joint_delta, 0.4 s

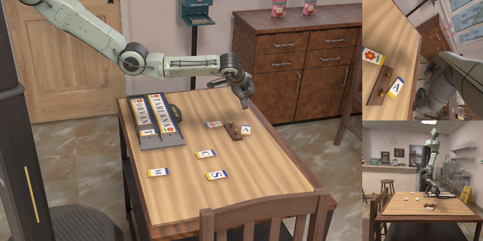R joints 46 47 48 37 -71 -98, 686 -466 146, 26 -34 -90, 78 63 -1, 32, tips 21 21 130, 21 91 132, 8 53 89, -14 48 80. Torso joints 705. Base. Camera -478 -1356 944, 57 63 -52, 75 -67 1

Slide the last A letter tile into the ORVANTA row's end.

R500500509498492506501t500500500i500501501m500500500r500500500 T460 B500500500
